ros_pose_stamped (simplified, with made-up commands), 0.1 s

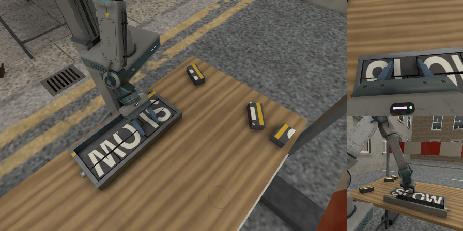R 435 -318 61, 61 -17 -78, -27 -96 0, 65. Base. Camera 715 -597 698, -28 48 -83, 88 47 -2
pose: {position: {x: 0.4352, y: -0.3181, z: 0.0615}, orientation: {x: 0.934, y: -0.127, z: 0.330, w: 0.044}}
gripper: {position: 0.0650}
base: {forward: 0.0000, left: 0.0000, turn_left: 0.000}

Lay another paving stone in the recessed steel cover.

pose: {position: {x: 0.4352, y: -0.3181, z: 0.0623}, orientation: {x: 0.934, y: -0.126, z: 0.330, w: 0.048}}
gripper: {position: 0.0770}
